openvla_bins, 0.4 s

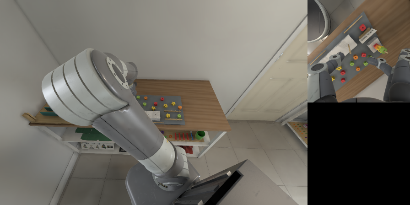R -180 -14 802, -18 50 85, -70 -67 25, 66, tips 0 -55 176, 30 120 161, 0 34 162, -30 124 157. Base. Head -33 49. Camera 788, 0 -66 -75

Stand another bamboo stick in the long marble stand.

124 131 122 125 93 80 57 128 139 114 128 128 128 128 118 128 128 128 128 128 128 128 128 128
